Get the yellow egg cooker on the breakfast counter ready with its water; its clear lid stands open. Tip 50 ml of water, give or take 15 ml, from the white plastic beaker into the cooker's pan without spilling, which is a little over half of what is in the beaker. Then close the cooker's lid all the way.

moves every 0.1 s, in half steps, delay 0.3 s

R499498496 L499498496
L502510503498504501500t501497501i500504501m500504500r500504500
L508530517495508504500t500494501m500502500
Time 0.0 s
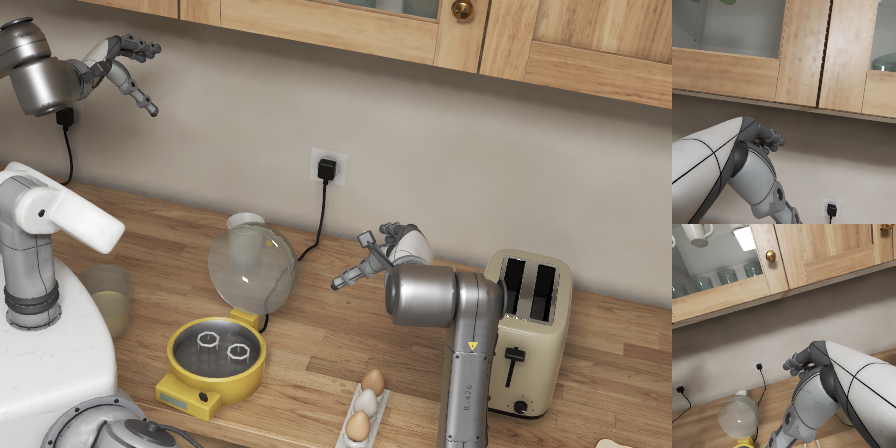C534 R525710547445560558563484576104t509490633i525612635m507613635r489613631e546761458 L436693642571557541517543411104t509510633i525388635m506387635r489387631e336716633

L512546529494510505500t500480504i499510503m500506501
L514554535492512506500t500499500i500500499m500501500
L516562541491516507500t499494501i500504501m500503500
L520570545489518509500t499486501i500508501m500505500
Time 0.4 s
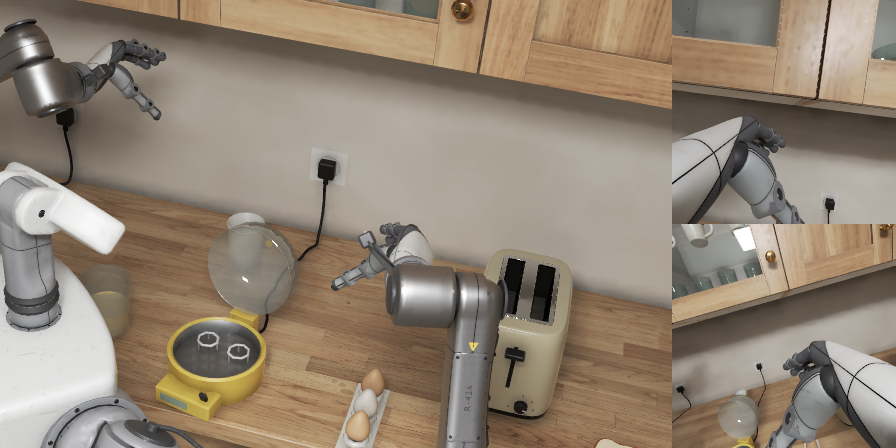C534 R525710546445560558563484576104t509490633i525612635m507613635r489613631e546761458 L437697644572559537513541410098t509505634i525392636m506390635r489390631e335719633

L522578548489518509500t499503499i500499500m500501500e478536484
L524580550489520509500t498511497i500494498m500497500e479524483
L522580551487520510500
L522580551487520510500
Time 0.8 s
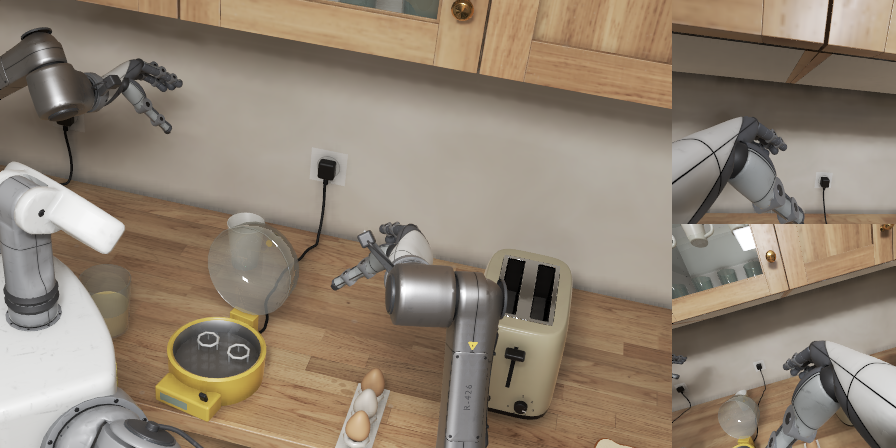C534 R525710546445560558563484576104t509490633i525612635m507613635r489613631e546761458 L442712653571566524499534406078t511492637i524400638m506395636r489391631e330728630

L524580550488518507500
L525582552488518507500
L525582552489520509500
L525580552487520510500
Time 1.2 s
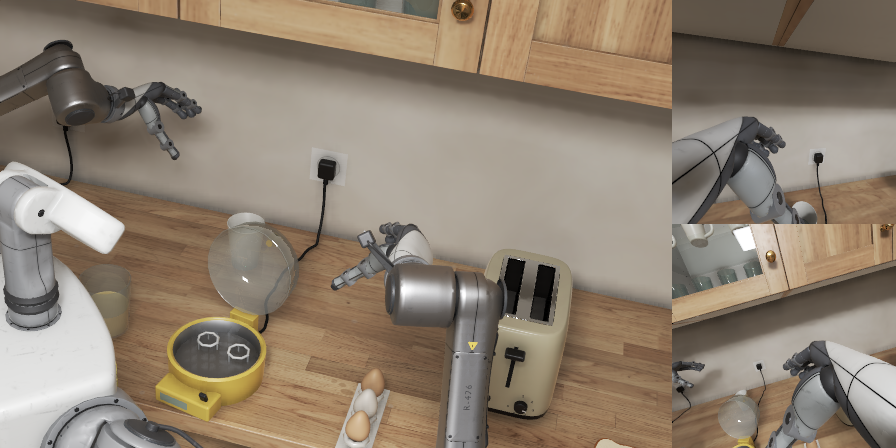C534 R525710546445560558563484576104t509490633i525612635m507613635r489613631e546761458 L447731664568573506482525405098t509506634i525392635m506391636r489391631e327732628

L525580552487518510500
L525580552489518509500
L525580549491518507500
L527578545491516507500
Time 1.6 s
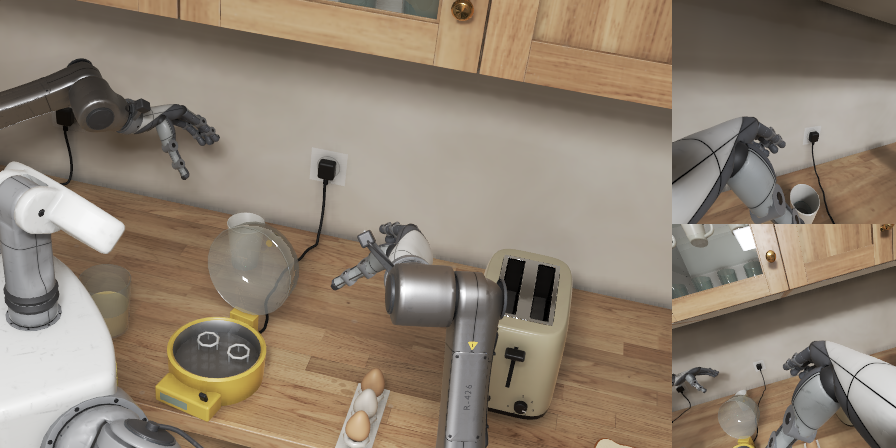C534 R525710546445560558563484576104t509490633i525612635m507613635r489613631e546761458 L453749675563577489467513407099t509506633i525392635m506391636r489391631e330731630

L528574534492512506500
L529568518495508504500
L527556502497506502500e536522523
L522540493e527516515
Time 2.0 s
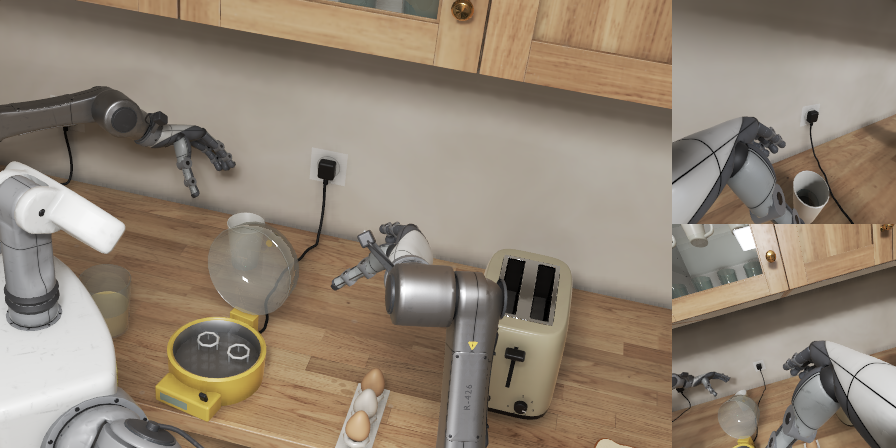C534 R525710547445560558563484576104t509490633i525612635m507613635r489613631e546761458 L458767685555579474454503411099t509506633i525392635m506391636r489391631e339729636

L514520492e519508511
L505506494e509504505
Le504504502
hold
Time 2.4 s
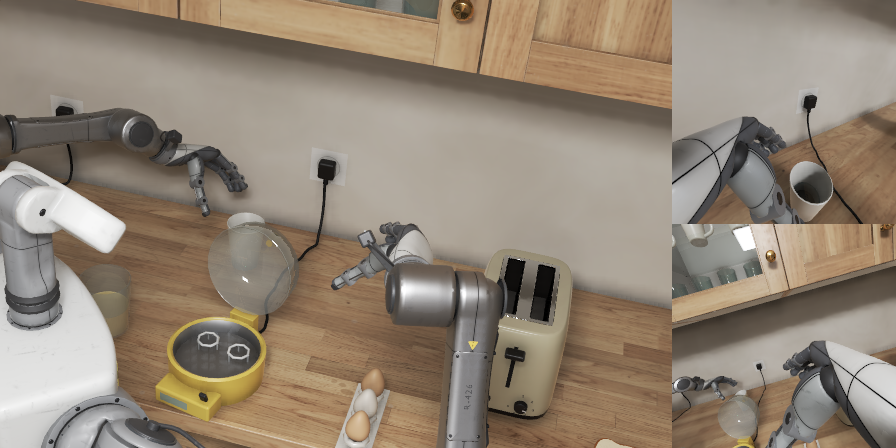C534 R525710547445560558563484576104t509490633i525612635m507613635r489613631e546761458 L464779686553580470451500413099t509506633i525392635m506391636r489391631e346733641

Lt500499500i500501500
L507508492t501495500i500504500m500503500r500504500
L517524487t501494500i500505500m500504500r500505500
L527540482t501495500i500505500m500504500r500505500
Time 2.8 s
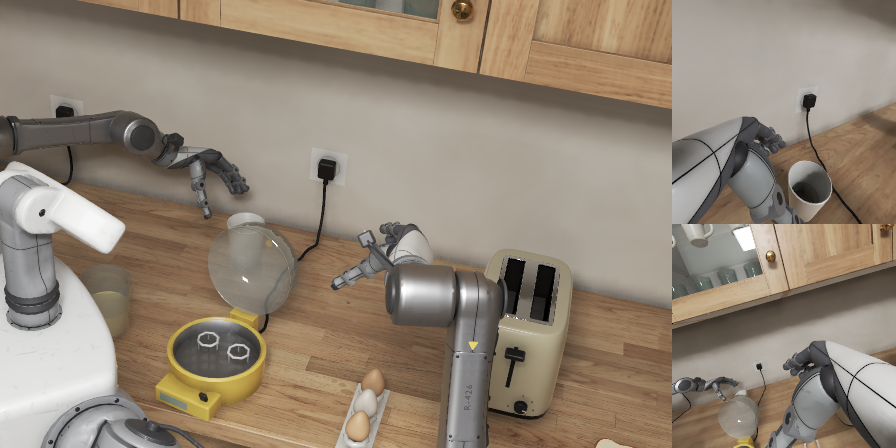C534 R525710546445560558563484576104t509490633i525612635m507613635r489613631e546761458 L464779685553580470451500413099t509506633i525392635m506391636r489391631e346734641

L533550480t501494500i500505500m500504500r500505500
L534550479t501494500i500505500m500504500r500505500
L530544480t501494500i500505500m500505500r500505500
L525534483t501494500i500505500m500505500r500505500
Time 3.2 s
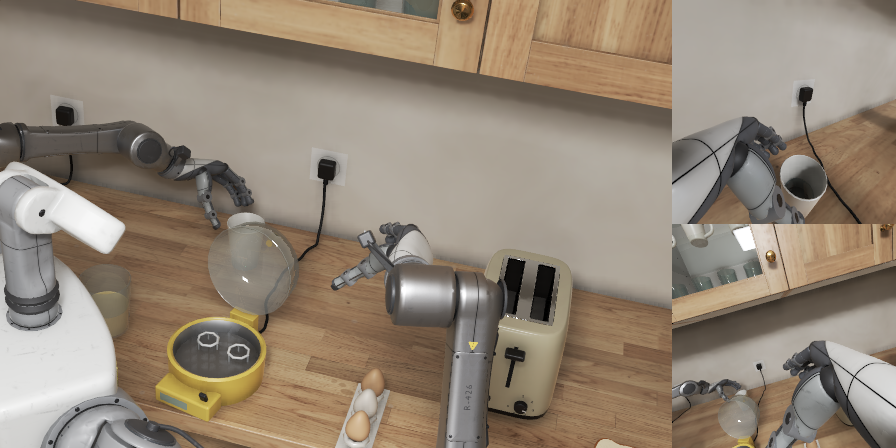C534 R525710546445560558563484576104t509490633i525612635m507613635r489613631e546761458 L469786683553580470451500413087t510500634i524398635m506395636r489396631e349736642

L517526487t501495500i500505500m500505500r500505500
L510516490t501495500i500505500m500505500r500505500
Lt501495500i500505500m500505500r500505500
Lt501495500i500505500m500505500r500505500
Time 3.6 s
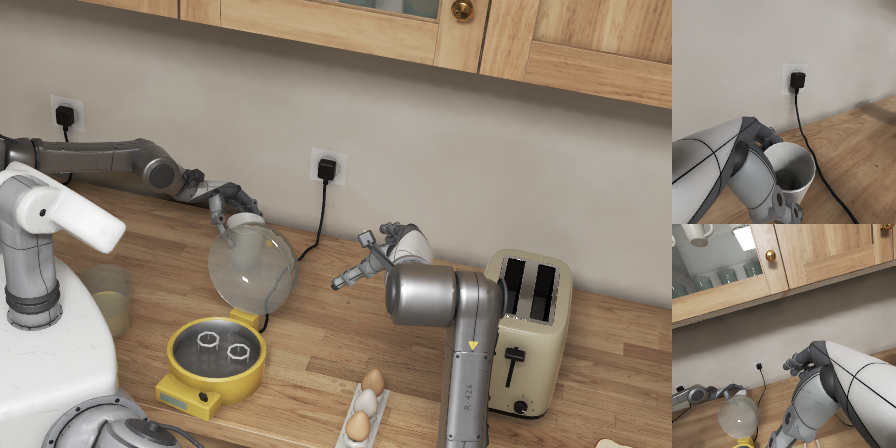C534 R525710547445560558563484576104t509490633i525612635m507613635r489613631e546761458 L475796680553579470451500413073t512492634i524405635m506402636r489403631e354743644

Lt500500501i501500500m500505500r500505500
Lm500505500r500505500
Lt500497500i500502500m500500499
Lt501489499i499505500m500500499
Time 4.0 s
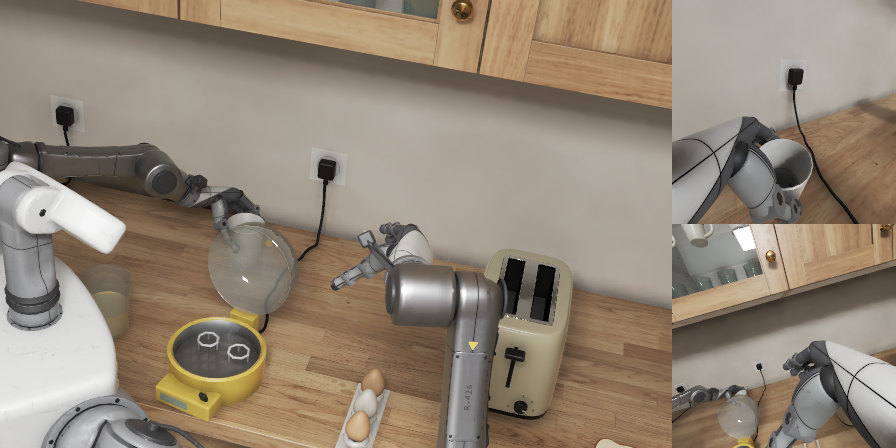C534 R525710546445560558563484576104t509490633i525612635m507613635r489613631e546761458 L476797679553580470451500413064t512488634i525408635m506408636r489409631e355745644

Lt501484499i499508500m500502500
Lt501485499i499508500m500504500r500502500
Lt501485499i500510500m500505500
Lt501486498r500503500
Lt501485498
Lt501485498
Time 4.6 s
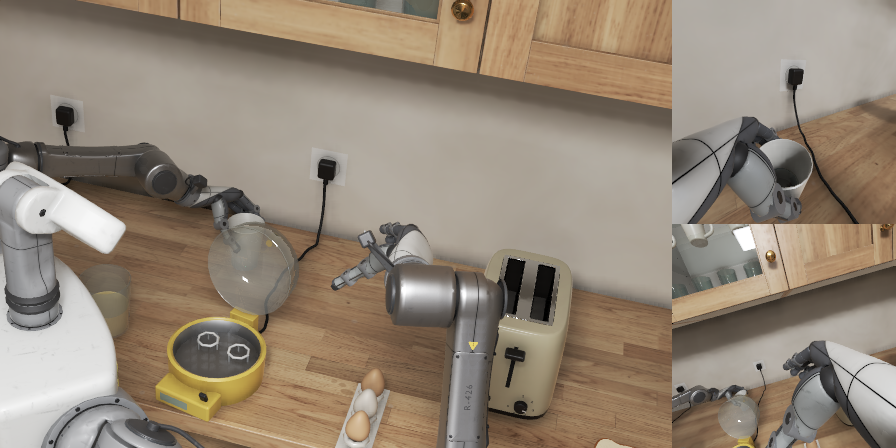C534 R525710546445560558563484576104t509490633i525612635m507613635r489613631e546761458 L476797679553580470451500413062t512487634i525409635m506408635r489412631e355745644

Lt501485498i499508499
Lt501485498
Lt501485498
Lt500485499
Lt500485499
Lt500485499
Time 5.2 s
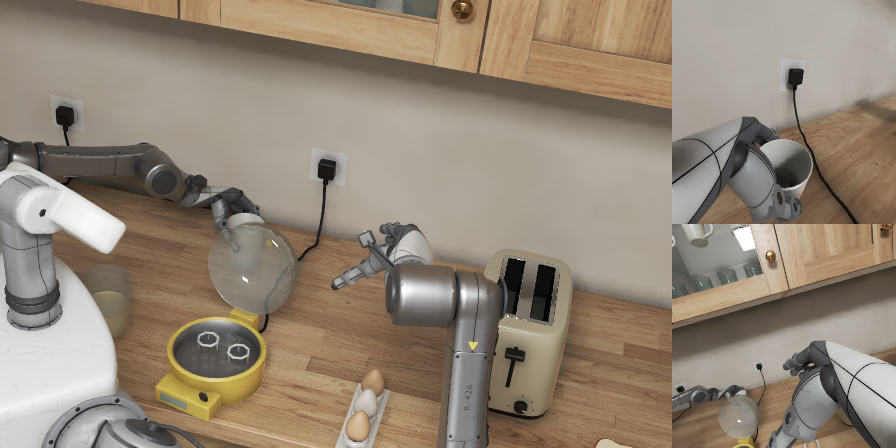C534 R525710546445560558563484576104t509490633i525612635m507613635r489613631e546761458 L476797679553580470451500413061t512487634i525410635m506409635r489413631e355745644

L498494497t500485499
L496494495t500485499
Lt500485499
Lt500485498
Lt500485498
L500492497t500485498
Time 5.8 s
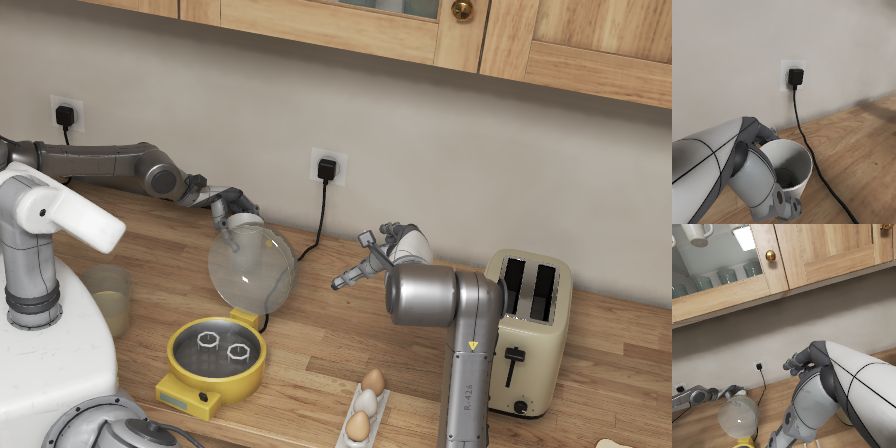C534 R525710547445560558563484576104t509490633i525612635m507613635r489613631e546761458 L476797679553580470451500413061t512487634i525410635m506409636r489413631e355744644

L498472494t500485499
L495448491500502500500t500485499
L489428483500510503500t500485499
L484420472496520505500t500485498
L477418460496528505500t500485498
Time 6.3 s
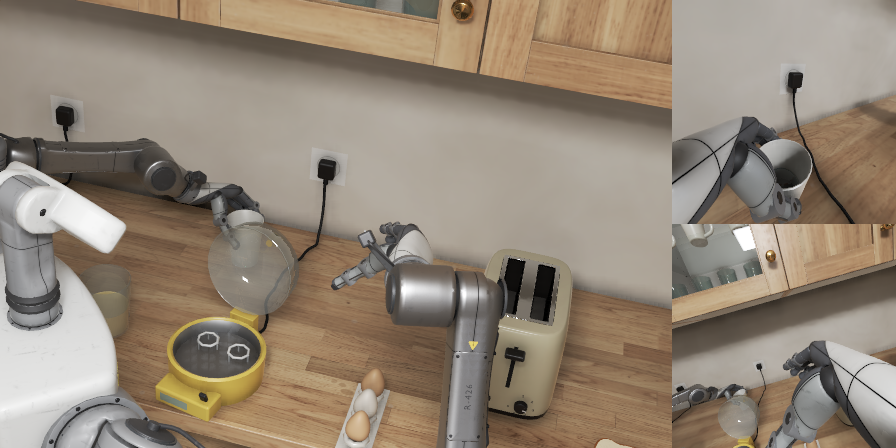C534 R525710547445560558563484576104t509490633i525612635m507613635r489613631e546761458 L476793679553580470451500413061t512487634i525410635m506409636r489413631e355743644

L469422450498534507500t500485498
L464426444498536507500t500485499
L464430440498538507500t500485499
L461438434499538506500t500485499
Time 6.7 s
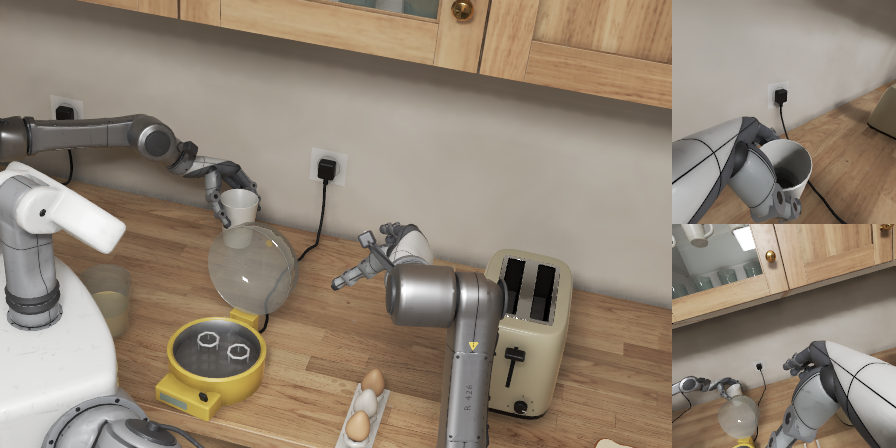C534 R525710546445560558563484576104t509490633i525612635m507613635r489613631e546761458 L472777672545581461438497422061t512487634i525410635m506409636r489413631e351734644

L461442429499540506500t500485498
L459448428501540507500t500485498
L460452425502540506500t500485498e498522501
L459458421502540506500t500485499e502532503
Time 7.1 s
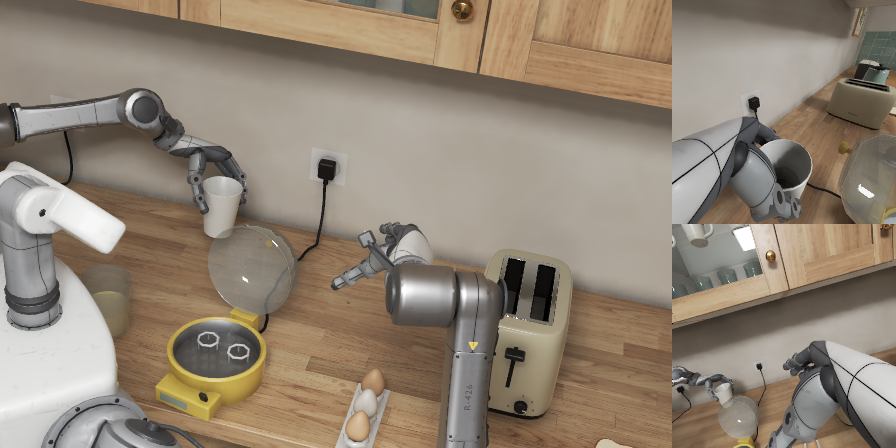C534 R525710546445560558563484576104t509490633i525612635m507613635r489613631e546761458 L463763659528582451419493441061t512487634i525410635m506409636r489413631e347729641

L459462418502538506500t500485499e508538504
L461468414502538506500t500485499e515540506
L465476408505538506500t500485498e519534508
L468490403508536507500t500485498e522538508
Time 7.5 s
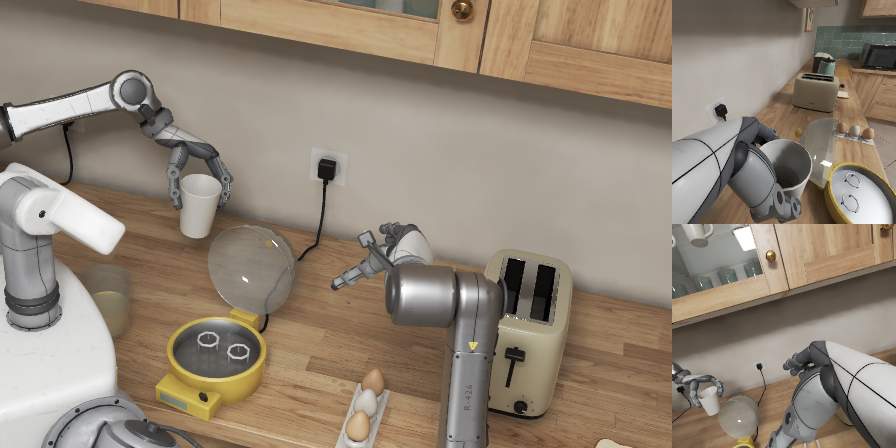C534 R525710546445560558563484576104t509490633i525612635m507613635r489613631e546761458 L454754643510585447406490466061t512487634i525410635m506409636r489413631e345733640

L474502401508532507500t500485498e522534508
L485520403509524505500t499485498
L496540407511516504500t499485499
L510556419510506503500t499485499
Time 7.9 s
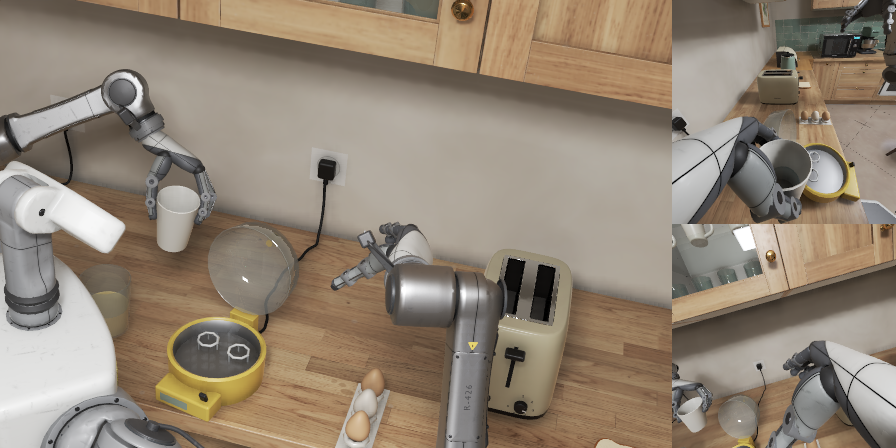C534 R525710546445560558563484576104t509490633i525612635m507613635r489613631e546761458 L446751623493587451401487491061t512487634i525410635m506409636r489413631e348741641

L523566434511496501500t499485498
L532572450514486505500t499485498
L536568465518484507500t499485498
L531552471524488512500t499485498
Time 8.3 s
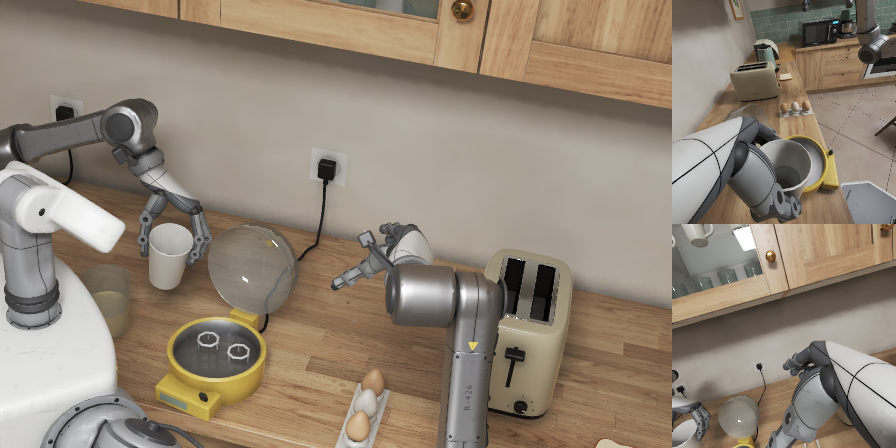C534 R525710546445560558563484576104t509490633i525612635m507613635r489613631e546761458 L447761606486590460401484499061t512487634i525410635m506409636r489413631e350743642

L523534477529492518500t499485498
L517518482527494519500t499485498
L512510486526498518500t499485498
L509508488523500517500t499485499
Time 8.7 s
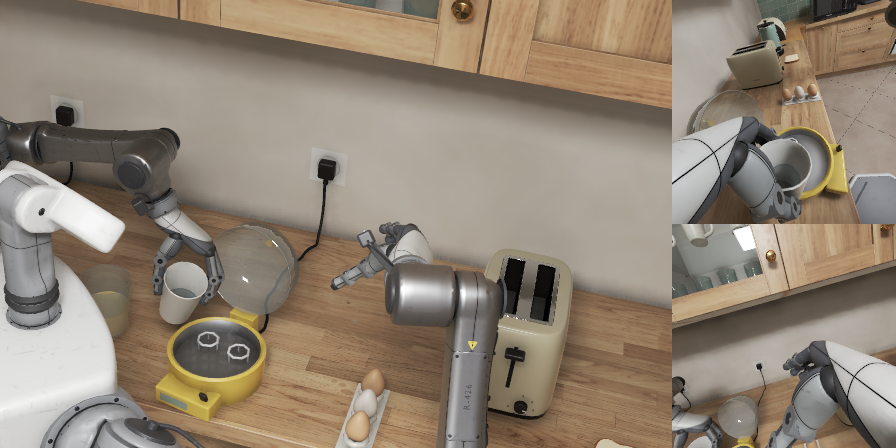C534 R525710547445560558563484576104t509490633i525612635m507613635r489613631e546761458 L453774600481594473403477487061t512487634i525410635m506409636r489413631e359736647

L506506488522500516500t499485499e597508514
R498498497 L506504488519500515500t499485498e587504511
L505502491514500512500t499485498
Lt499485498
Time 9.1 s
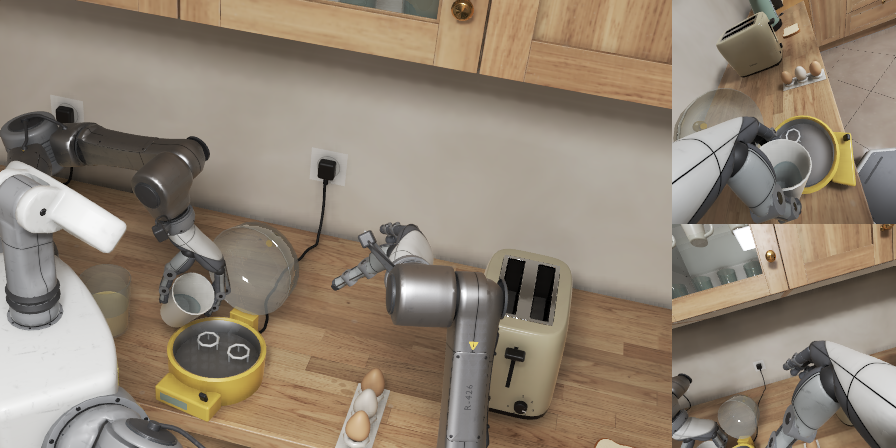C534 R525710546445560558563484576104t509490633i525612635m507613635r489613631e546760458 L455777598470595488407468481061t512487634i525410635m506409636r489413631e379736653

L498498497503500500500t499485498
Lt499485498
Lt499485498
Lt499485498
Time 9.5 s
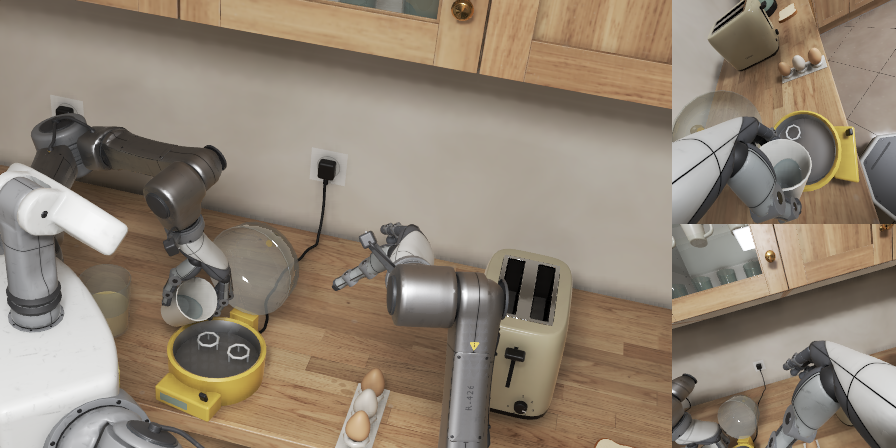C534 R525710546445560558563484576104t509490633i525612635m507613635r489613631e546760458 L456778597462593498410463477061t512487634i525410635m506409636r489413631e392736654

Lt499485498
Lt499485498
L499496498t498485498
Lt498485499
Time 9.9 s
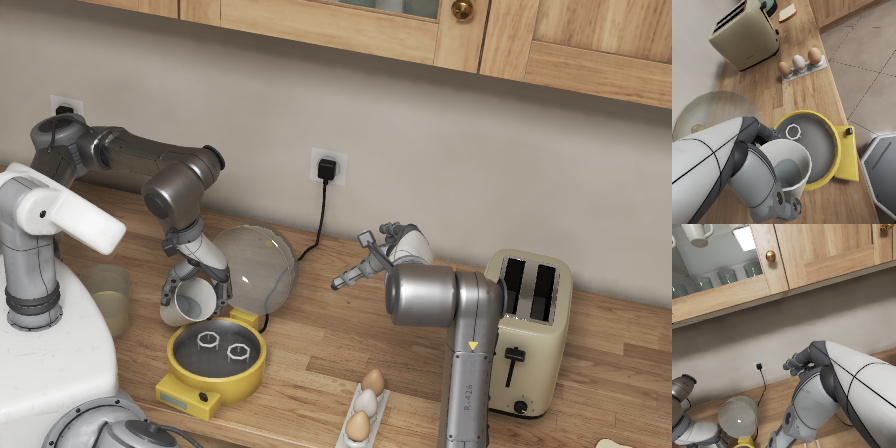C534 R525710546445560558563484576104t509490633i525612635m507613635r489613631e546761458 L456778597463593498410463477061t512487634i525410635m506409636r489413631e392736654

Lt498485499
Lt498485498
Lt498485498
Lt498485498
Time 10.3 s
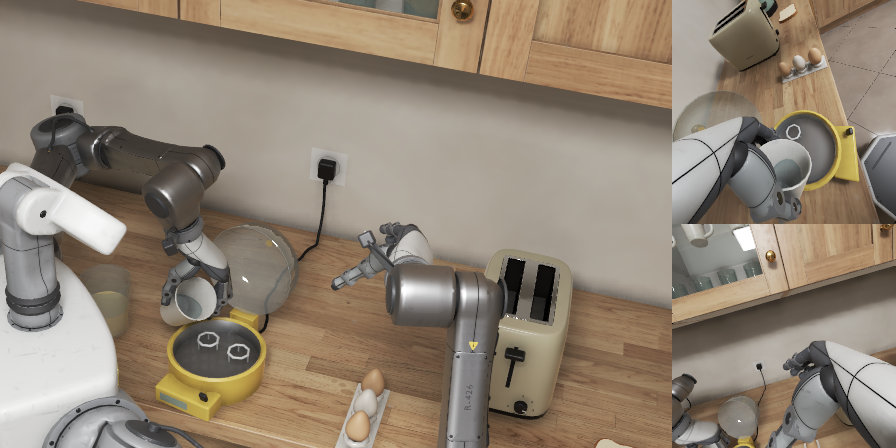C534 R525710546445560558563484576104t509490633i525612635m507613635r489613631e546761458 L456778597463593498410463477061t512487634i525410635m506409636r489413631e392736654

Lt498485498
Lt498485498
Lt498485498
Lt498485498
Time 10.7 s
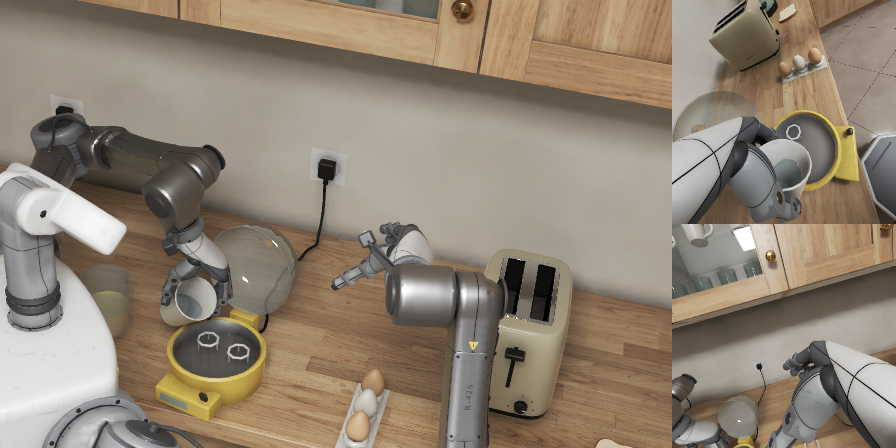C534 R525710546445560558563484576104t509490633i525612635m507613635r489613631e546761458 L456778597463593498410463477061t512487634i525410635m506409636r489413631e392736654

Lt498485498
L499500496502500503500t498485498
L501500494508500507500t498485498
L504502495513500510500t498485498
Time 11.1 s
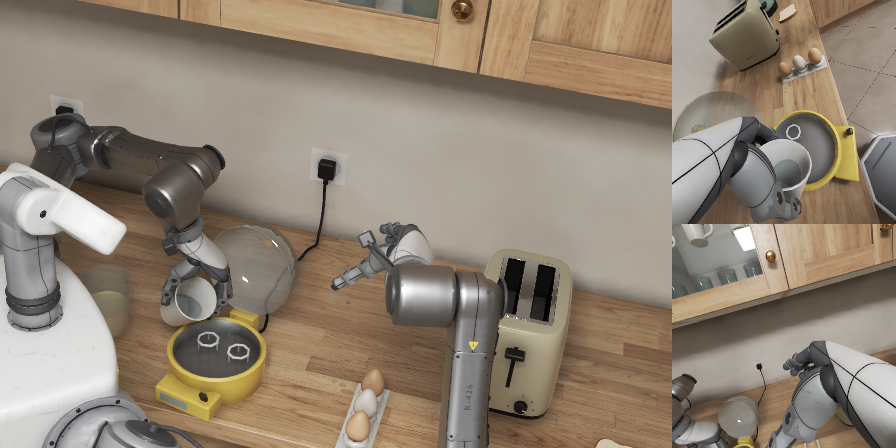C534 R525710546445560558563484576104t509490633i525612635m507613635r489613631e546761458 L456778597463593498410463477061t512487634i525410635m506409636r489413631e392736654

L505506494518500514500t498485498e569486497
L506508495522500518500t498485498e577476498
L506510495523502520500t498485498e584474491
L508512494522502518500t498485498e581482488
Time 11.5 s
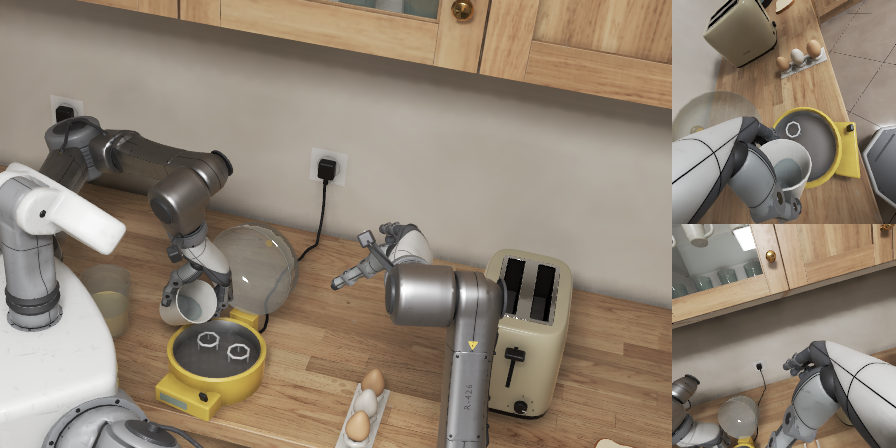C534 R525710546445560558563484576104t509490633i525612635m507613635r489613631e546761458 L456779597457590504412460474061t512487634i525410635m506409636r489413631e399737654

L505510494521500514500t498485498e570478489
L502510493518500514500t498485498e561484488
L502508493514500512500t498485498e551486488
L501506494513500510500t498485498e545490486
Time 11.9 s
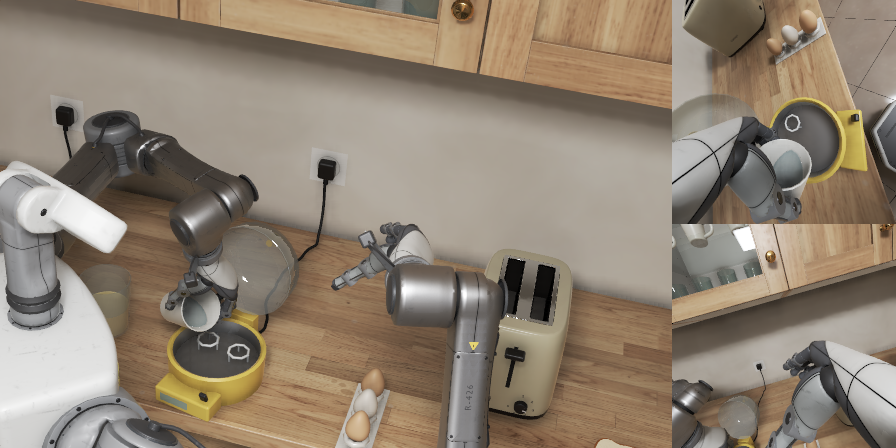C534 R525710546445560558563484576104t509490633i525612635m507613635r489613631e546760458 L457781597445582518418452467061t512487634i525410635m506409636r489413631e415732652

L499506496512500509500t498485498
L502504496508500507500t497485498e530492490
L500502497506500505500t497485498
L500500497505502504500t497485498e519488493
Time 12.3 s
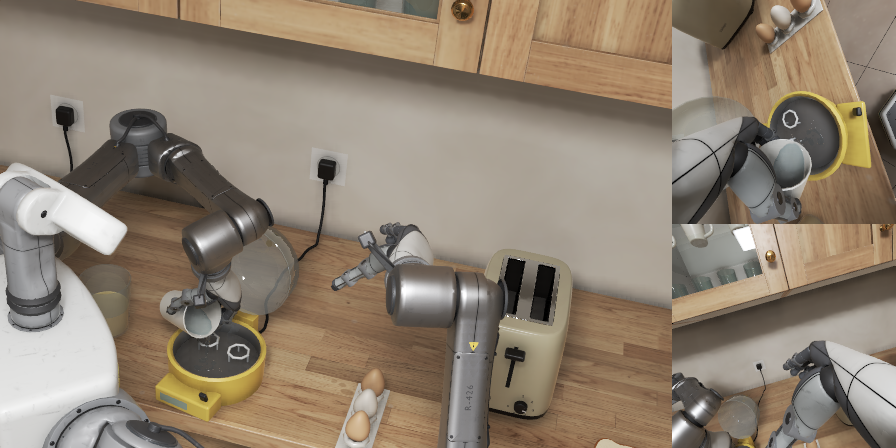C534 R525710546445560558563484576104t509490633i525612635m507613635r489613631e546761458 L458783597438574527423450462061t512487634i525410635m506409636r489413631e427729649

Lt497485498r501503499e511482494
L498500497501500502500t497485498e506478498
L498500497t497485498e508484494
L500498497503500500500t497485498r500502500e509484495
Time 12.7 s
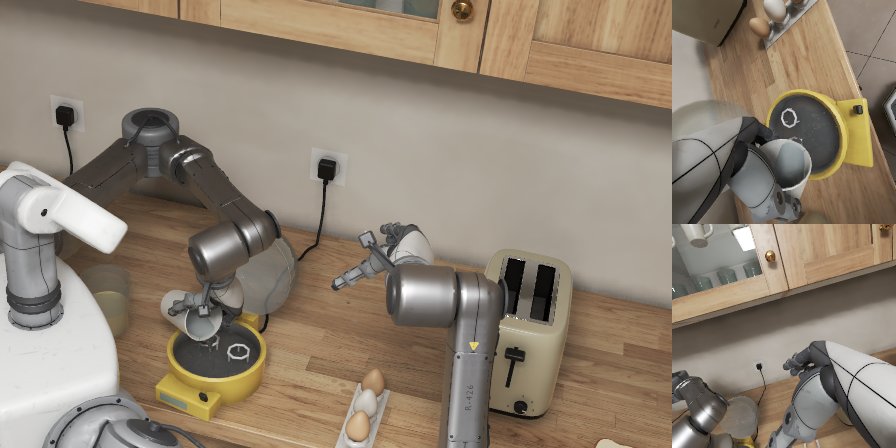C534 R525710546445560558563484576104t509490633i525612635m507613635r489613631e546760458 L458784596436570530424448460061t512487634i525410635m506409636r489413631e432727648

Lt497485498e506484498
L499498498t497485498
Lt497485498e502484499
L496500498501500502500t497485498e505482496
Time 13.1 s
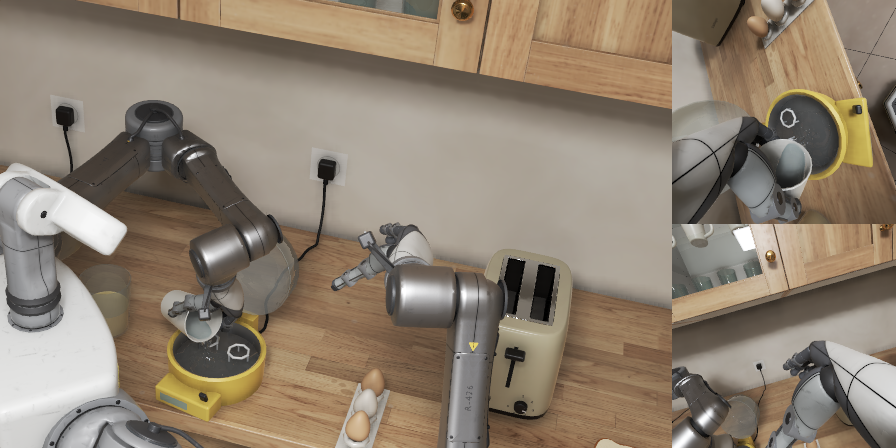C534 R525710546445560558563484576104t509490633i525612635m507613635r489613631e546761458 L458784596435570531425448459061t512487634i525410635m506409636r489413631e434723647

L499498498t497485498e506480495
Lt497485498e503482498
Lt497485498
Lt497485498e502484496
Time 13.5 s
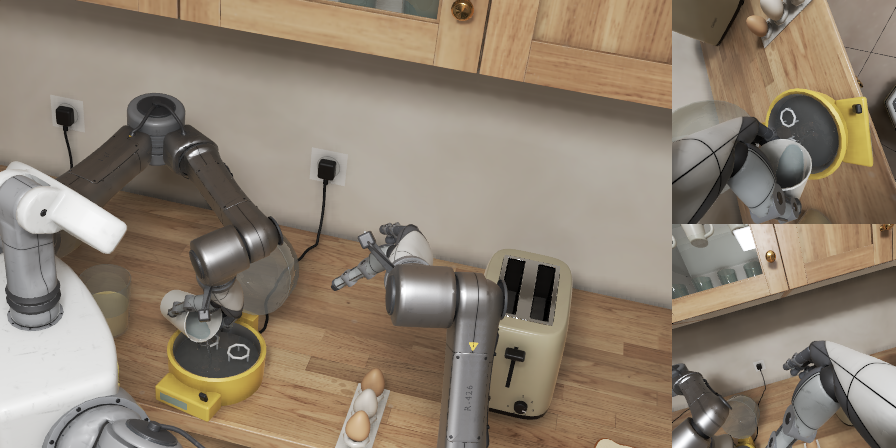C534 R525710546445560558563484576104t509490633i525612635m507613635r489613631e546761458 L458784596435569532425448459061t512487634i525410635m506409636r489413631e435719646

Lt497485498
L497496500499500498500t497485498e492478503
L497492502492500493500t497485498e477472503
L495488504486500488500t497485498e449474516
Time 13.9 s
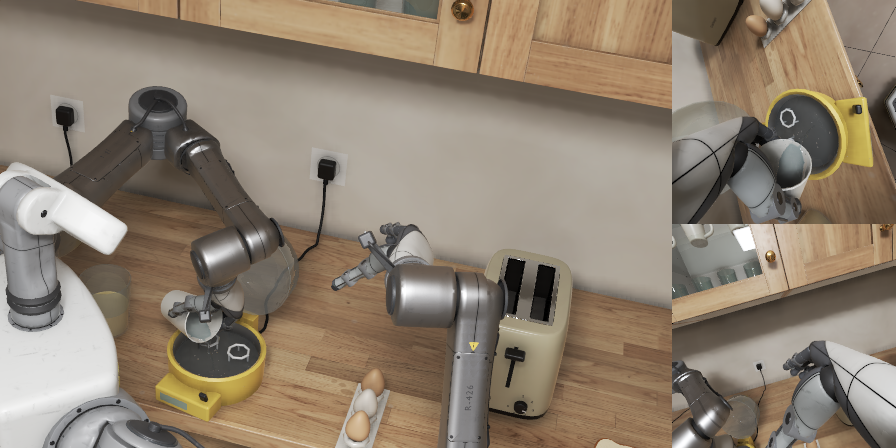C534 R525710546445560558563484576104t509490633i525612635m507613635r489613631e546761458 L458784596435569532425448459061t512487634i525410635m506409636r489413631e436716645

L491484505478500482500t497485498
L491480507476500478500t497485498
L491480507474498480500t497485498
L494484505478498482500t497485498
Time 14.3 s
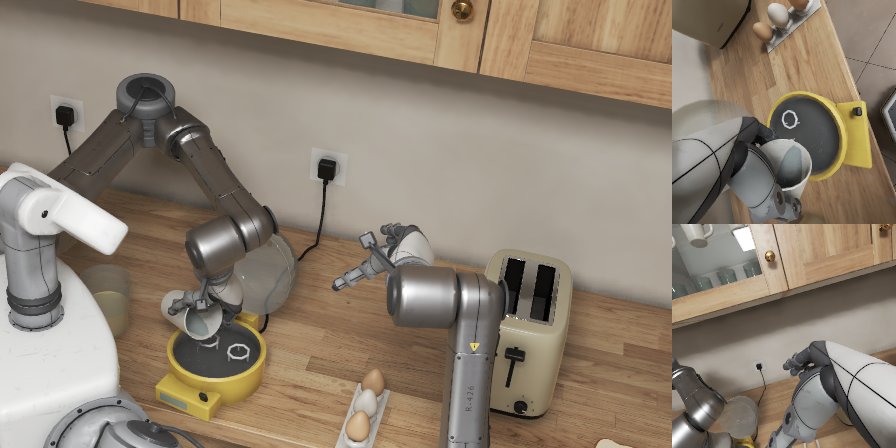C534 R525710546445560558563484576104t509490633i525612635m507613635r489613631e546761458 L458783596439575526422450463061t512487634i525410635m506409636r489413631e430711647

L497488502485500487500t497485498
L497494500491500492500t497485498
L499496498t497485498
Lt497485498
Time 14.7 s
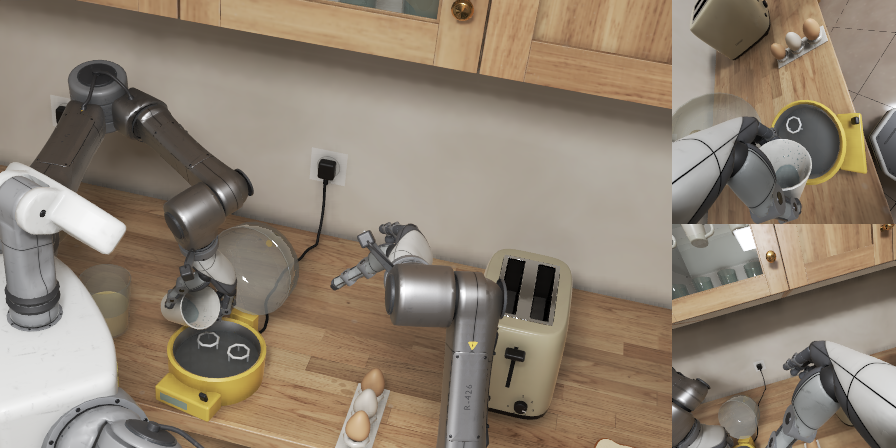C534 R525710546445560558563484576104t509490633i525612635m507613635r489613631e546761458 L457780597451586512415456470061t512487634i525410635m506409636r489413631e410708651

Lt497485498
Lt497485498
Lt497485498
Lt497485498
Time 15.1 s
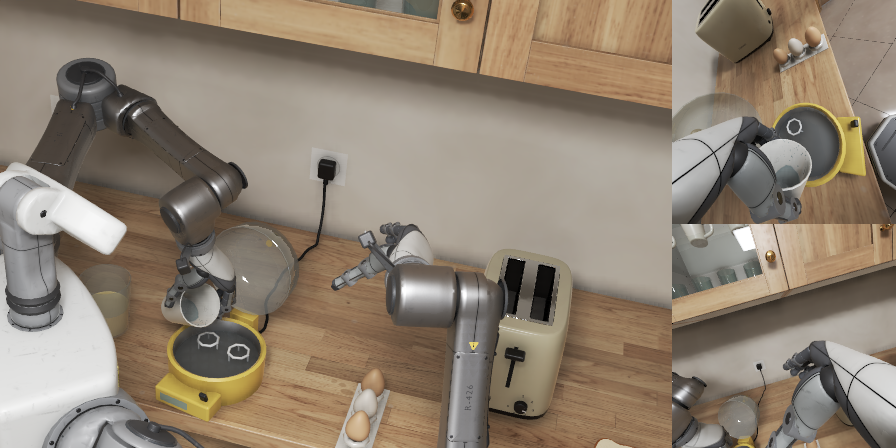C534 R525710546445560558563484576104t509490633i525612635m507613635r489613631e546761458 L457780597453588510414457471061t512487634i525410635m506409636r489413631e405708652

L499500498t497485498
Lt497485498
Lt497485498
Lt497485498
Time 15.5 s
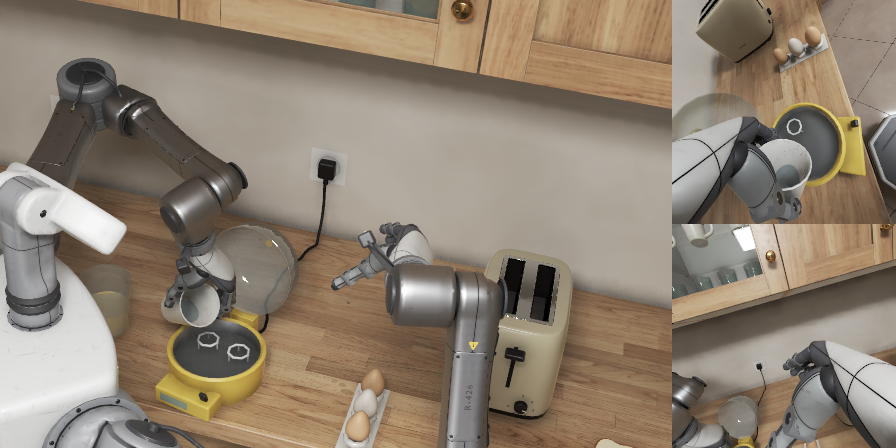C534 R525710546445560558563484576104t509490633i525612635m507613635r489613631e546761458 L457780597453588510414457471061t512487634i525410635m506409636r489413631e405708652

Lt497485498
Lt497485498
Lt497485498i500508500
Lt497485498
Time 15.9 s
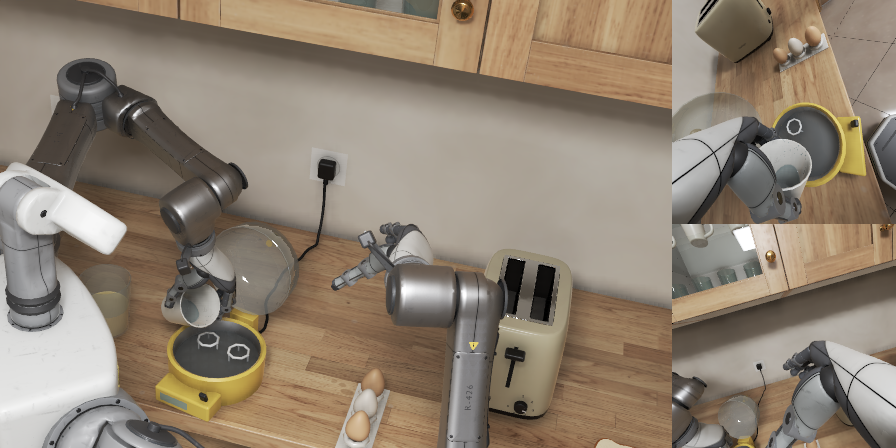C534 R525710546445560558563484576104t509490633i525612635m507613635r489613631e546761458 L457780597453588510414457471061t512487634i525410635m506409636r489413631e405708652

Lt496485498
Lt496485498
Lt496485498
Lt496485498
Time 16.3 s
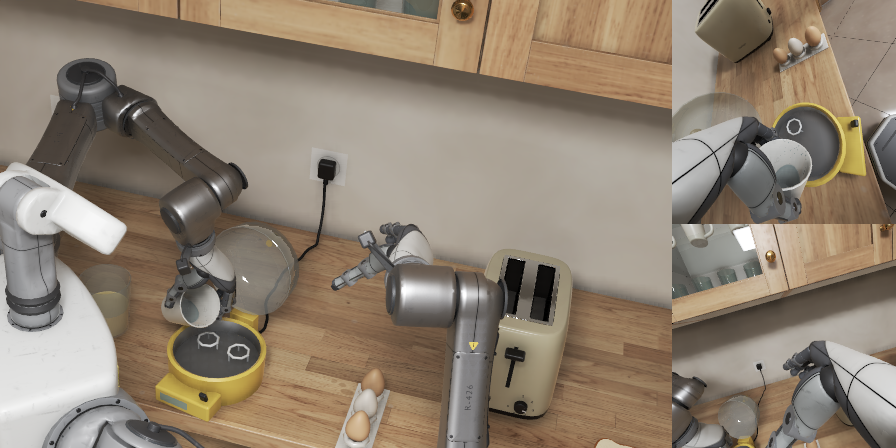C534 R525710546445560558563484576104t509490633i525612635m507613635r489613631e546761458 L457780597453588510414457471061t512487634i526410635m506409636r489413631e405708652

Lt496485498
Lt497485498
L496496498496500498500t497485498
L494492499488500491500t497485498
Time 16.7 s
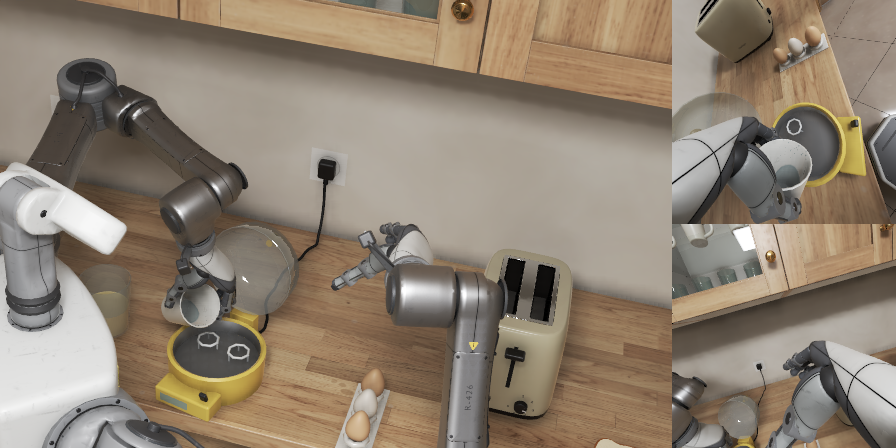C534 R525710546445560558563484576104t509490633i525612635m507613635r489613631e546761458 L457780597453588510414457471061t512487634i526410635m506409636r489413631e405708652

L491490502485500487500t497485498
L491490505483500485500t497485498
L492490506482498483500t497485498
L492492506481498485500t497485498
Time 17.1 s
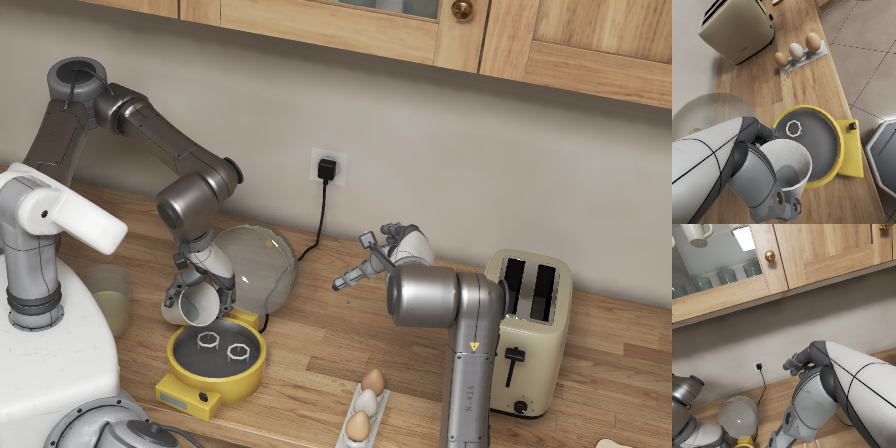C534 R525710546445560558563484576104t509490633i525612635m507613635r489613631e546761458 L457779597456590505413459474061t512487634i526410635m506409636r489413631e401708652

L492490506479498483500t497485498
L491488507477498480500t497485498
L488484507473498478500t497485498
L485480509472496476500t497485498
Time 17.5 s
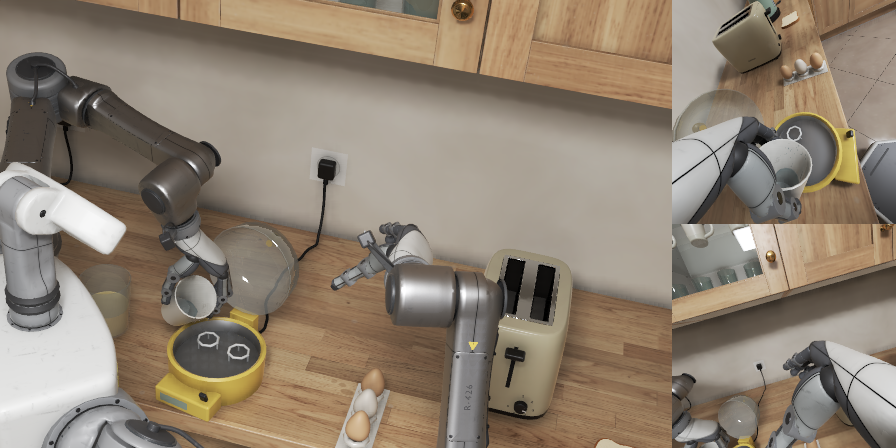C534 R525710546445560558563484576104t509490633i525612635m507613635r489613631e546761458 L456778598466594494409465478061t512487634i526410635m506409636r489413631e384706651

L481474512472492476500t497485498
L477464513470488478500t497485498
L472450516475482481500t497485498i499508500
L467434523484472489500t497485498
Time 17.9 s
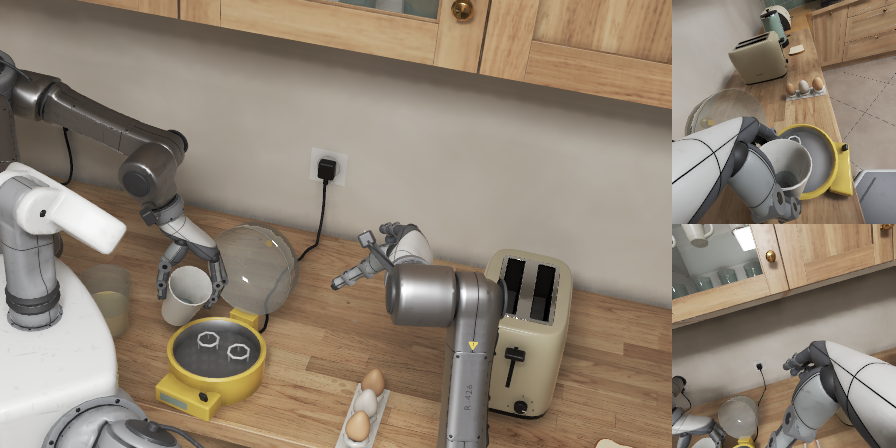C534 R525710546445560558563484576104t509490633i525612635m507613635r489613631e546761458 L454774600483595473404478482061t512487634i526410635m506409636r489413631e363703644

L466428528490464497500t497485498
L472434539492462499500t497485498e443480443
L482444549493462498500t497485498
L491458560493462498500t497485498
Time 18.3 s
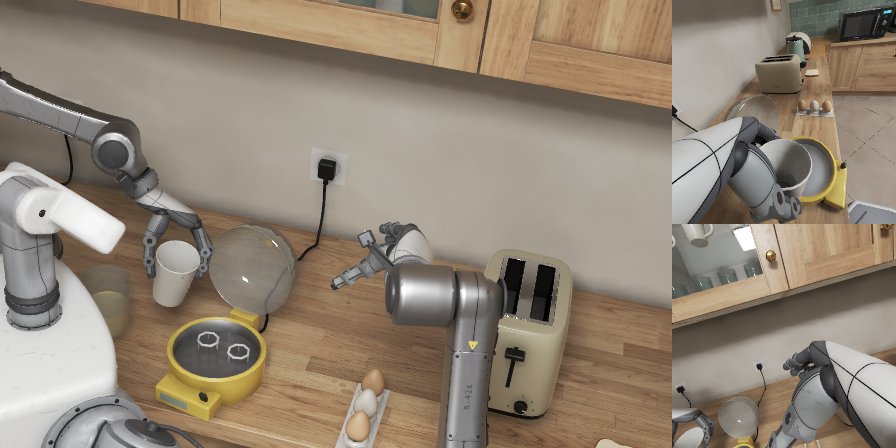C534 R525710547445560558563484576104t509490633i525612635m507613635r489613631e546761458 L448762604500591458406485469061t512487634i526410636m506409636r489413631e343694630

L500470568495462496500t497485498
L509480577496464495500t497485498
L515492585498464497500t497485498
L523506591499464496500t497485498
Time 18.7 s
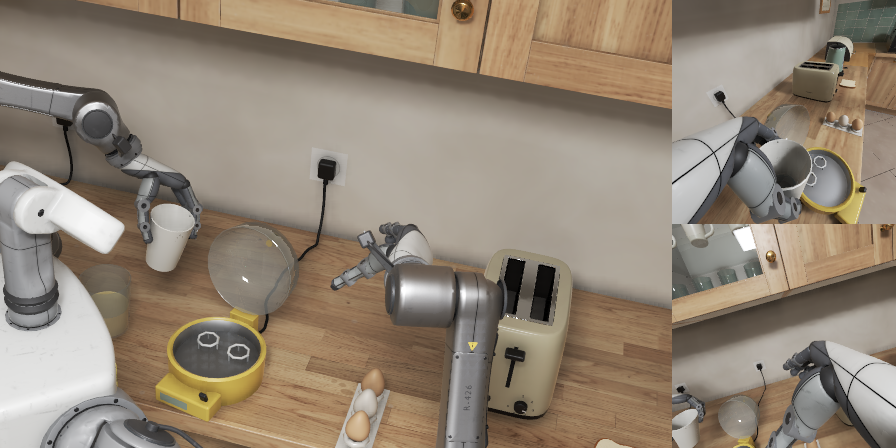C534 R525710546445560558563484576104t509490633i525612635m507613635r489613631e546761458 L446752615514588455419484444061t512487634i526410636m506409636r489413631e333690618

L529518594501464494500t497485498
L535528592502466493500t497485498
L538536589504470492500t497485498
L540544585504474492500t497485498
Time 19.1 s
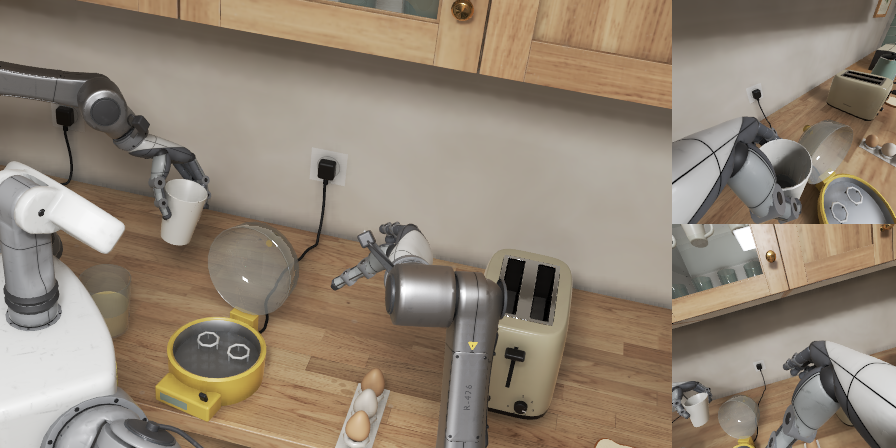C534 R525710546445560558563484576104t509490633i525612635m507613635r489613631e546761458 L451751635529586459436485425061t512487634i526410636m506409636r489413631e334689619

L540550581504476492500t497485498
L541556577507478492500t497485498
L544564570507482492500t497485498
L542570561507486492500t497485498
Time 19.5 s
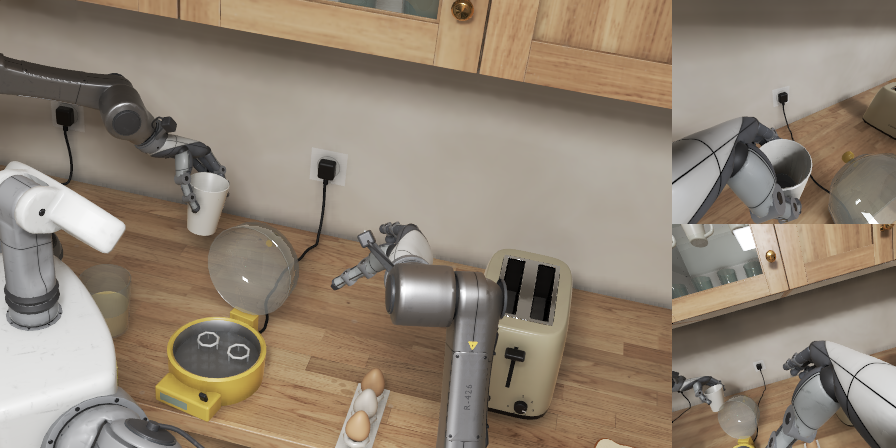C534 R525710547445560558563484576104t509490633i525612635m507613635r489613631e546761458 L460760655541585467453489413061t512487634i526410636m506409636r489413631e343692629

L538574552508488494500t497485498
L535572542508492494500t497485498
L529570528508496494500t497485498
L522568518506498495500t497485498
